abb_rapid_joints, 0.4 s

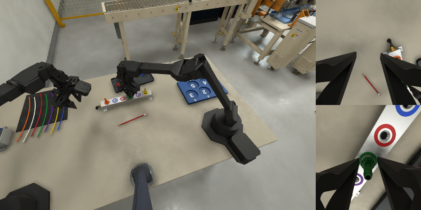R joints 47 41 61 0 77 108, 425 -79 47, 0 0 -100, 87 49 0, 29. L joints 43 16 82 0 81 -78, 378 167 154, 0 -1 -100, 85 -52 1, 38. Camera -94 -29 657, 52 -23 -82, -40 -92 0
T_ROB_R: MoveAbsJ [47.1,41.0,61.5,-0.1,77.5,107.5], vmax, fine, tool0;
T_ROB_R: g_MoveTo 28.7;
T_ROB_L: MoveAbsJ [43.4,16.0,82.0,0.4,81.3,-78.3], vmax, fine, tool0;
T_ROB_L: g_MoveTo 37.8;

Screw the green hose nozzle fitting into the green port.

T_ROB_R: MoveAbsJ [47.1,41.0,61.5,-0.1,77.5,59.9], vmax, fine, tool0;
